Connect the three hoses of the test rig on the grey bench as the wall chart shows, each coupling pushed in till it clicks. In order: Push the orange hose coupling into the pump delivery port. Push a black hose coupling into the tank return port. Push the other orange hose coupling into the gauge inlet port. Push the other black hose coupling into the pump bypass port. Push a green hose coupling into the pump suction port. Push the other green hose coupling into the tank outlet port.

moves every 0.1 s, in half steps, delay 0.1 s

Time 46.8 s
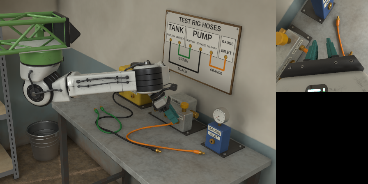C523 R550677576561578487478500402029e508602506

R554532421499518497500
R546552432499514497500
R533554452499510497500e500526488
R520544470499508497500e503522499
R508526488
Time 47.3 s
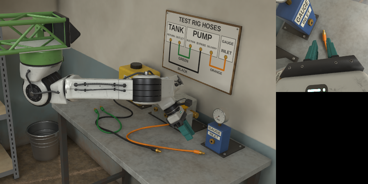C523 R562688558560577478465500406029e508608499

R500510496
hold
hold
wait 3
R501498503
hold
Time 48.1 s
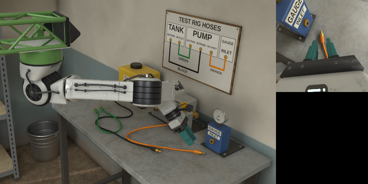C523 R563690557560576477464500407029e508609499

hold
hold
R512512493
R524524489
R526532489500498500500
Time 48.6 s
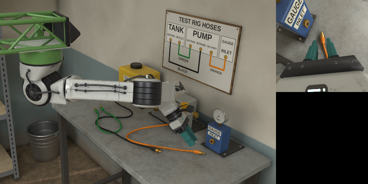C523 R566692556560576477464500407029e508611499

R524532492
R516532494
R509528497
R504516498
hold
